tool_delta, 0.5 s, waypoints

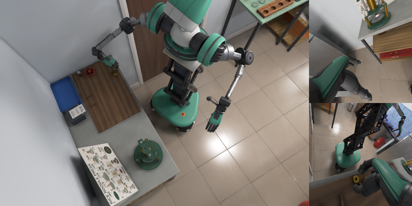R -441 1553 1011, -1 100 1, 96 1 -28, 42, tips 15 18 124, 24 76 125, 6 75 125, -10 40 66, -21 39 60. L 327 1488 462, 0 100 1, 50 -2 86, 96, tips 15 12 123, 21 -101 126, 4 -106 126, -13 -107 122, -28 -104 102. Base. Camera 1609, -5 92 39, 100 5 0

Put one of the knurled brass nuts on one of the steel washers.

R496504517500500500501t500501500i500498500m500499500r500500500l500500499 L500500500500500500500t500500500i500496499m500500500l500500500 B500500500
